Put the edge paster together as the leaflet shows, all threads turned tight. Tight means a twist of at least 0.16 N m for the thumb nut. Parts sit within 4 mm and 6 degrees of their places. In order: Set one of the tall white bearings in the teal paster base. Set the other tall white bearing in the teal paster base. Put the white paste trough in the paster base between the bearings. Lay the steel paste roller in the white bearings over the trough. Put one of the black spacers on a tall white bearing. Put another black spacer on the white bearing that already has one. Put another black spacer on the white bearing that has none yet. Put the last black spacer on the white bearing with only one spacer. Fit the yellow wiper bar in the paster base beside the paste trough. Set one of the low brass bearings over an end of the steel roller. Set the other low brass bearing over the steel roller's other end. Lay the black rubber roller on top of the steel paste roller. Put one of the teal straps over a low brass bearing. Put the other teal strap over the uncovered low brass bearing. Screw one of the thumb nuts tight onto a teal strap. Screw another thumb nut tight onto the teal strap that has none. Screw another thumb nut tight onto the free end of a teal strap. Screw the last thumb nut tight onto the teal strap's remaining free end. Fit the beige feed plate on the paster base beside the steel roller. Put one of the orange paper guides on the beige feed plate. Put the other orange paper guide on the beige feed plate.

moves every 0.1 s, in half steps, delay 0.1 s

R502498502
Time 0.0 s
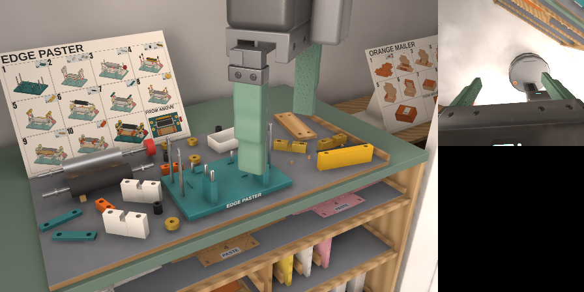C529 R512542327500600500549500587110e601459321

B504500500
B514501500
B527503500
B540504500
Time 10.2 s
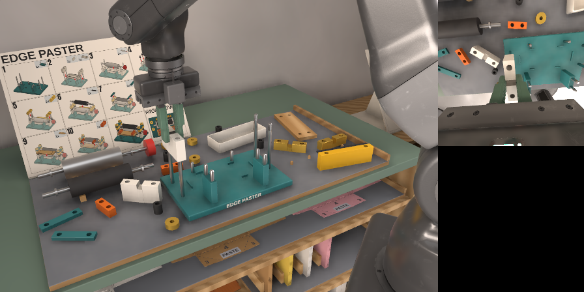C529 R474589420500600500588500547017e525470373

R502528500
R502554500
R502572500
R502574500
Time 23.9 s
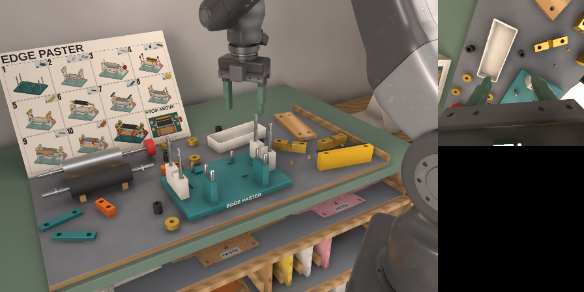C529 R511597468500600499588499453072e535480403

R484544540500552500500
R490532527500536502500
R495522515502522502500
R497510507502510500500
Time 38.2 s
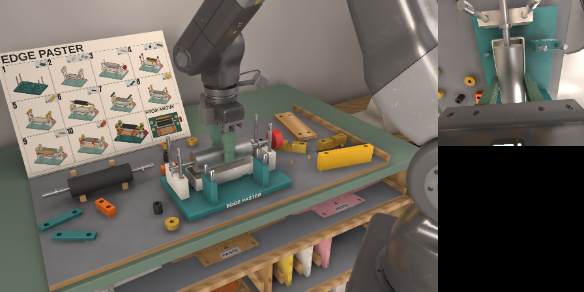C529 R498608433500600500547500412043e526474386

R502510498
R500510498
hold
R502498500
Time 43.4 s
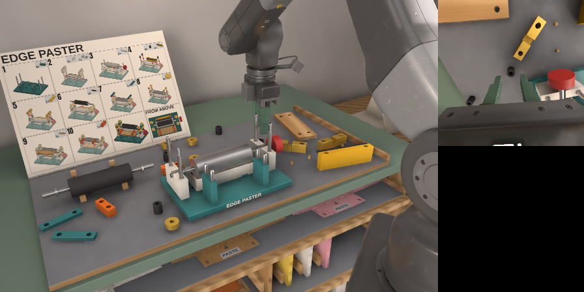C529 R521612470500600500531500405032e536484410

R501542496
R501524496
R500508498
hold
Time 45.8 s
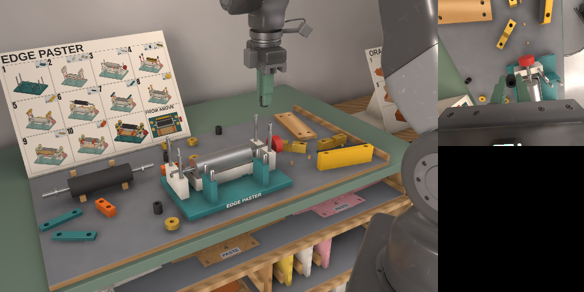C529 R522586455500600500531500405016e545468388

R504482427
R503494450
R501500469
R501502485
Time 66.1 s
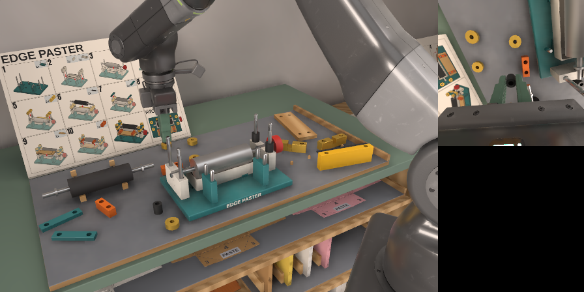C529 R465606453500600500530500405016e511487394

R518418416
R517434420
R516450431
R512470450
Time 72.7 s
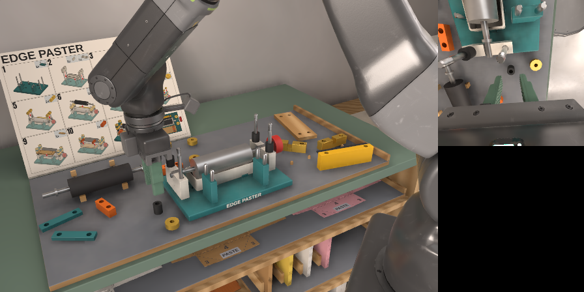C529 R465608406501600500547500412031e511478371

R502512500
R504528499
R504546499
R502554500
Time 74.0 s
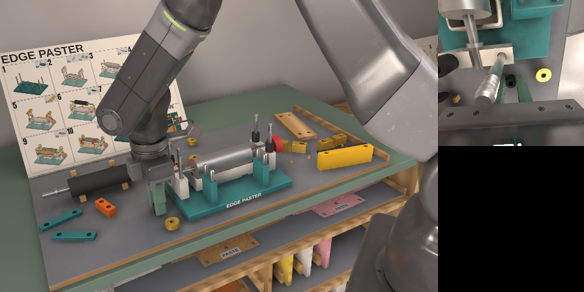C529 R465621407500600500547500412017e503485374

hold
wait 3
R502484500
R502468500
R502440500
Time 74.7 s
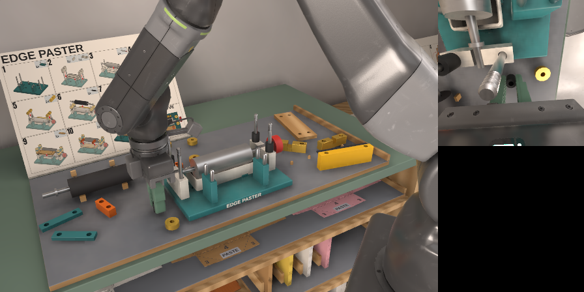C529 R465619407500600500547500412016e504484374

R502418500
R507402503500498500500
R514396507500494500500
R524398515500490500500
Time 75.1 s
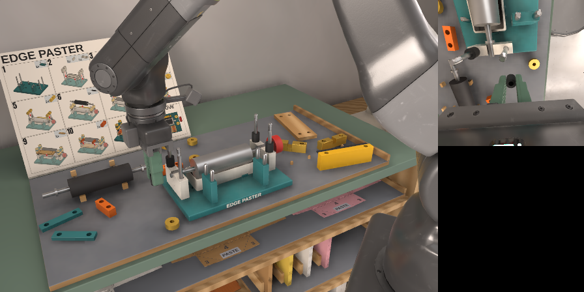C529 R465604407500600501547501412016e514476370

R535408521500486500500
R542430524500484498500
R542452524500484498500
R533476519500486500500
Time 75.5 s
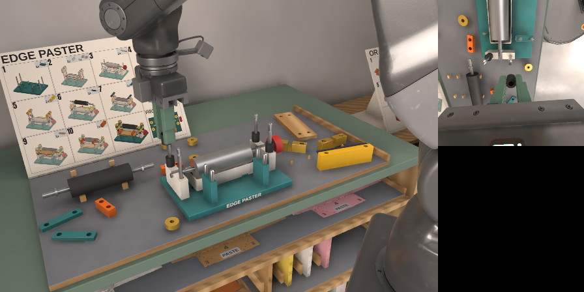C529 R473584412500600500557500418016e528467367

R521492514500492500500
R511498506500496500500
hold
hold
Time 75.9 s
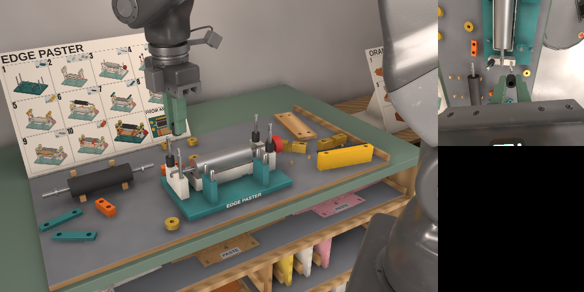C529 R477582414500600500561500421016e532466367

hold
R500514498
R500526498
R502528500
R502524500
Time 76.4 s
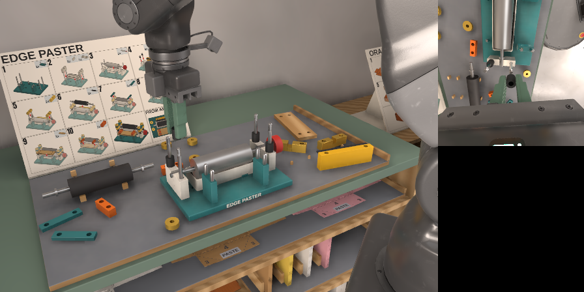C529 R477585414500600500561500421016e531466368

R502518500
R502512498
R502510498
R502512498
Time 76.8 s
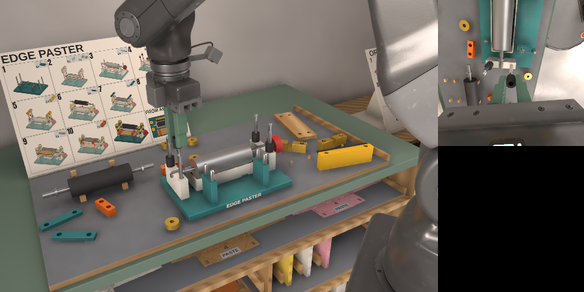C529 R477589414500600500561500421016e528468369

R502516500
R502518500
R502512500
R502506500
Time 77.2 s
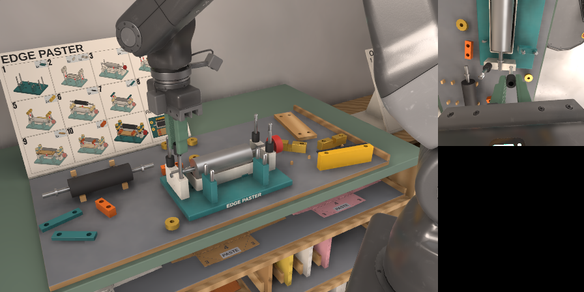C529 R477593414500600500561500421016e526469370

R502504500
R502504500
R502504498
R502504498
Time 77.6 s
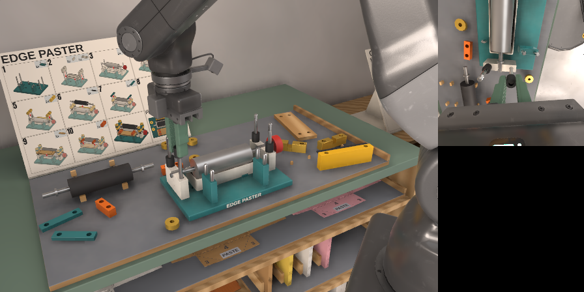C529 R477594414500600500561500421016e525469371

hold
R502500500
hold
hold
R502510500
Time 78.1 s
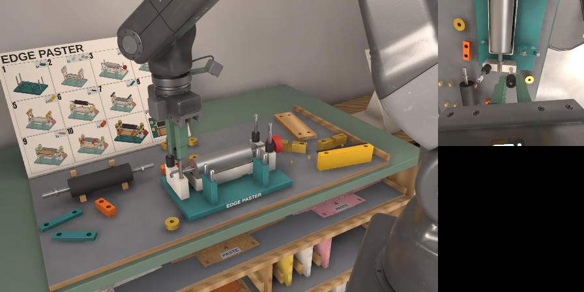C529 R477595414500600500561500421016e525470371

R502524500
R502540498
R502548498
R502540500
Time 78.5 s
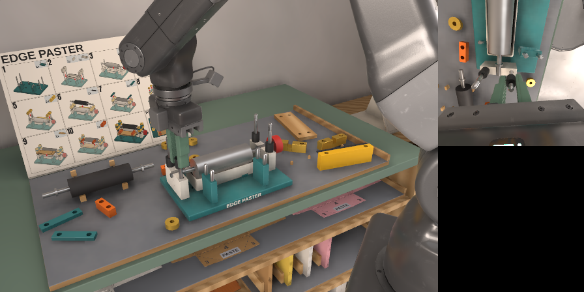C529 R477601414500600500561500421016e522472373

R502524500
R502510500
hold
hold
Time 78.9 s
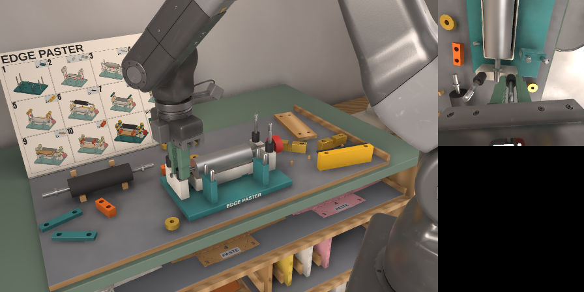C529 R477606414500600500561500421016e518474375

hold
R502498498500500500510
R502498498500500500508
hold
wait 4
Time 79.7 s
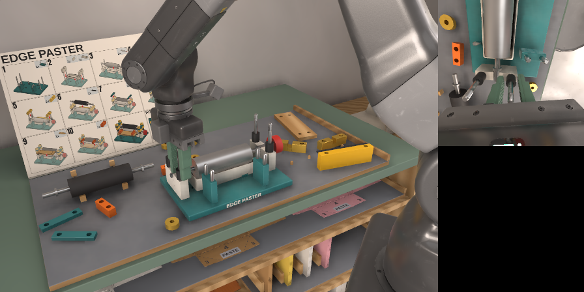C529 R477606414500600500561500421025e518474375

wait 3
R502482500
R502460500
R504430501
R511410504500502500500
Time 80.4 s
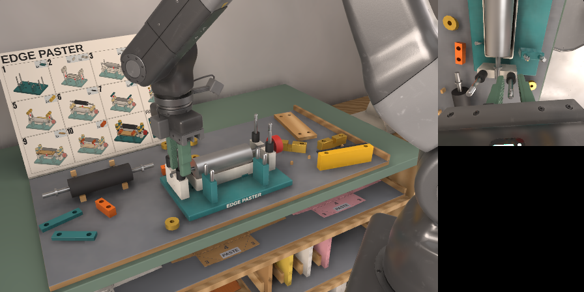C529 R477604414500600500561500421024e521473373

R537412510500504500500
R564428521500508500503
R591452531500512500500
R609472538500514500500
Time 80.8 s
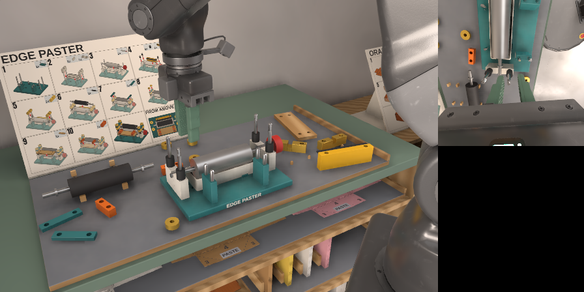C529 R484585417499600500559500419024e535465369

R617490540500514498500
R620502541500514498504
R620512541502514498500
R617520540502514500500
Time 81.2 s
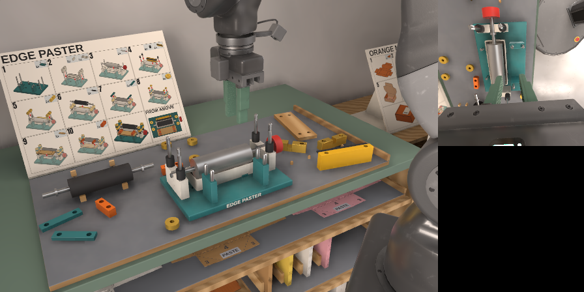C529 R508582425499600500550500413029e547461369

R615528540500514500500
R615536540500514498500
R613542539502514498500
R611548537502514498500
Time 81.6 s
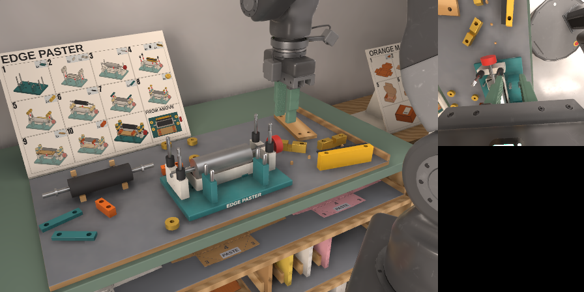C529 R533587434499600499540500409029e554461374

R609552538502514498500
R604554536502512500500
R593552533502512500500
R577548526500510498500
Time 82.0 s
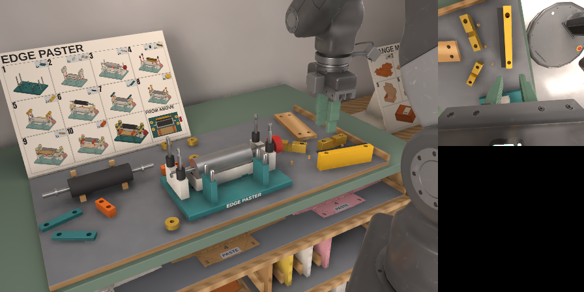C529 R556598442499600500531500405029e558465387

R551538517500506498500
R526528509
R511514502
hold
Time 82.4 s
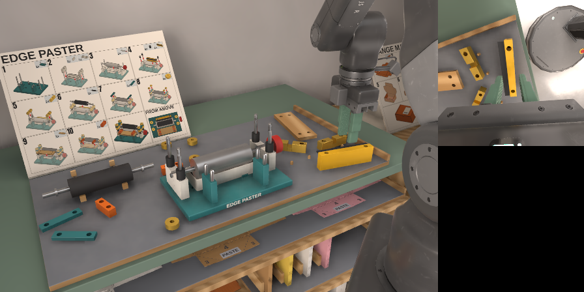C529 R567606446499600499526500403029e561469398

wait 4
R498500498
hold
hold
hold
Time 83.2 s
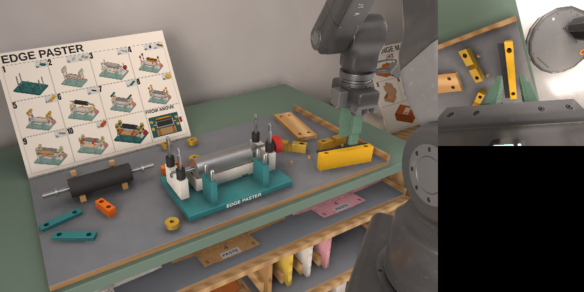C529 R568607447500600500526500403029e561470398

R499514496
R499530496502502500500
R499532496
R500524498500500500500
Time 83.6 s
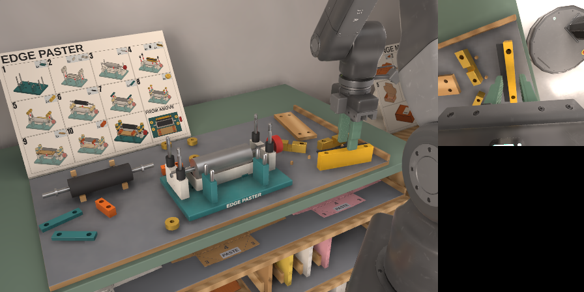C529 R568611446500600500525500403029e560471401

R500512498
hold
hold
R500498498500500500470
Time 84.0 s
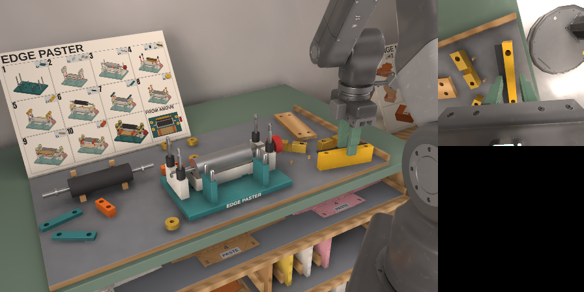C529 R568614446500600500526500403029e560473404

hold
hold
hold
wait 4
R500482498
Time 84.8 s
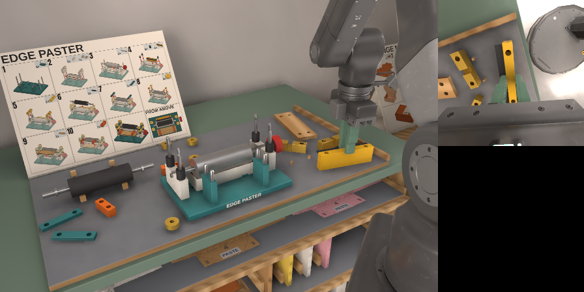C529 R568614446500600500526500403015e560473404

R496462499500496500500
R481444498500476500500
R462436496500454500500
R450438495500440500500
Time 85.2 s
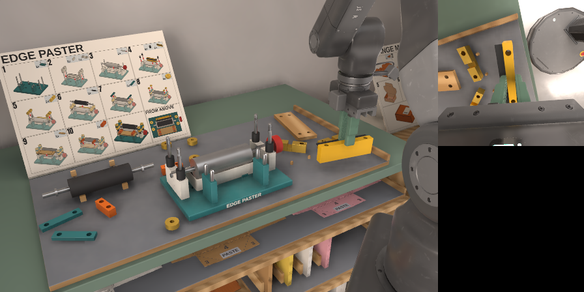C529 R566607446500600500533500405015e560469398

R446444496500432500500
R446450496500430500500
R446454496500430500500
R444458496500430502500
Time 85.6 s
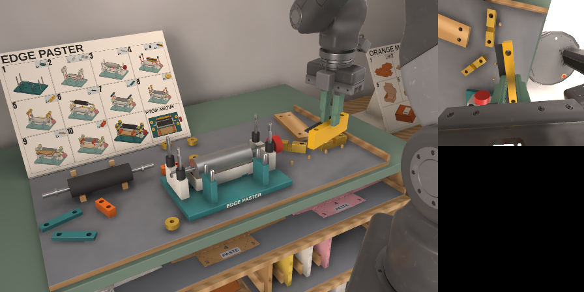C529 R555595446500600500573500432015e558465387

R444460496500430502500
R446462496500430500500
R446464496500430500500
R444468496500430500500
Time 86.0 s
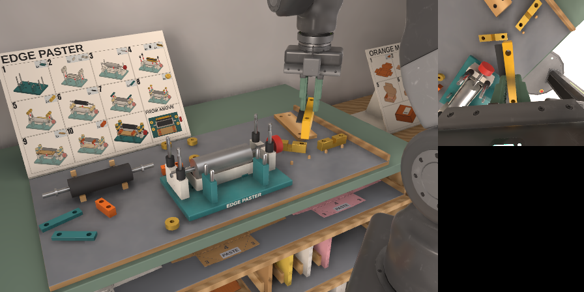C529 R545587445500600500596500471015e556462380

R444470496500430500500
R444472496500430500500
R446474496500430502500
R445476494500430502500
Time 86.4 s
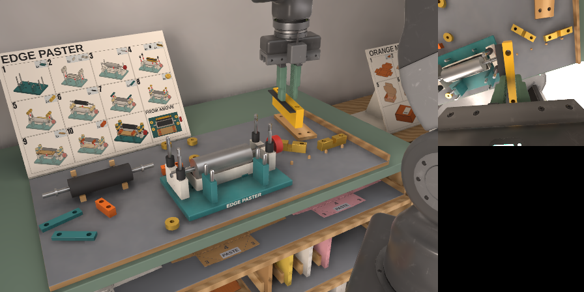C529 R531580445500600500595500530015e553462377

R446478496500430500500
R446482496500430500500
R446486496500430500500
R446488496500430500500
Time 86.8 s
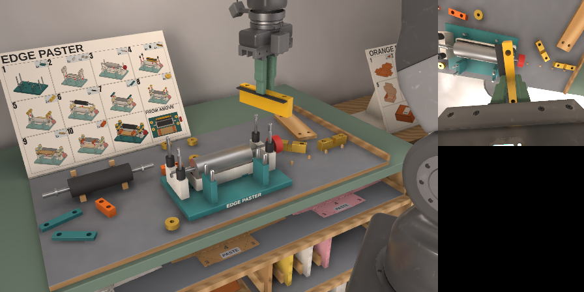C529 R521575444500600500572500569015e550462375

R446490496500430500500
R446496496500430500500
R446502496500430502500
R446514496500430502500
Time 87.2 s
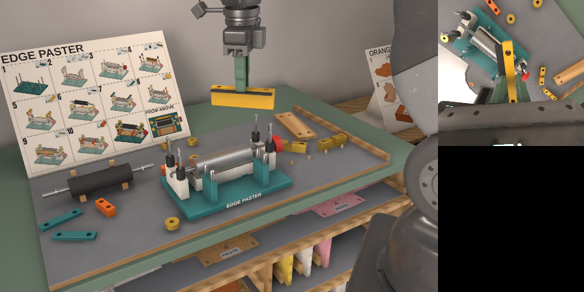C529 R507573443500600500521500598015e545463376

R446530496500432500500
R450560497500436500500
R456586495500444500500
R471594496500462502500
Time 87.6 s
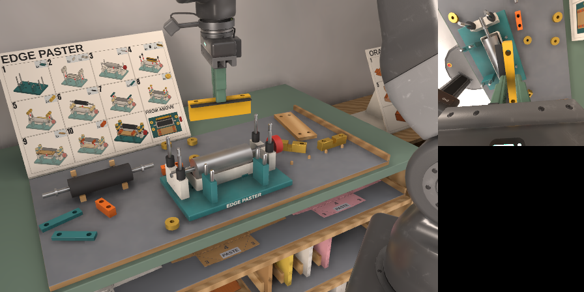C529 R495581442500600500471500596015e537467380

R487586497500480502500
R498562498
R502538498
R502516498
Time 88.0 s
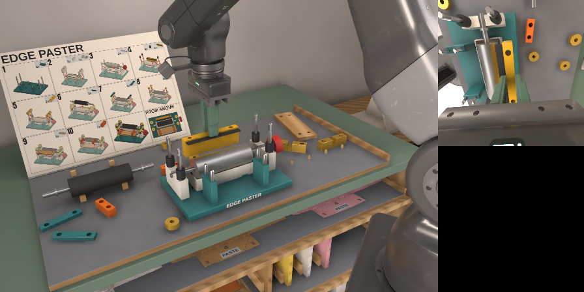C529 R491599442500600500453500588015e527474388

R502504498
hold
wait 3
R504496499
hold
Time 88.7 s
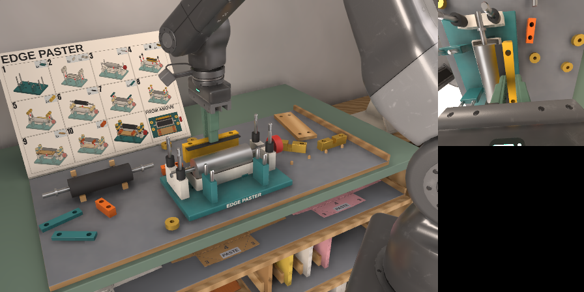C529 R491601442500600500454500589015e526475389

hold
hold
R500504498
R502510498
R502514500
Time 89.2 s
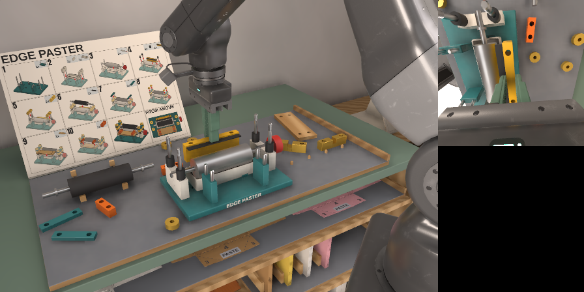C529 R491602442500600500454500589015e526475389

R502514500
R502514498
R502514498
R500514498
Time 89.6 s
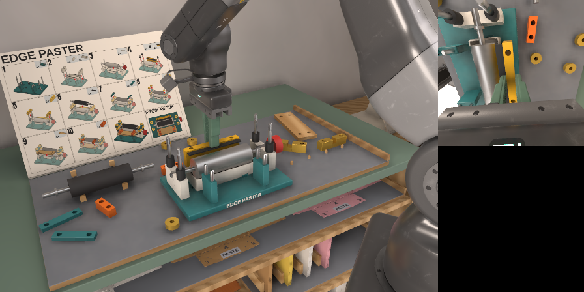C529 R492605442500600500454500589015e525477390

R500514498
R502514498
R502512500
R502508500
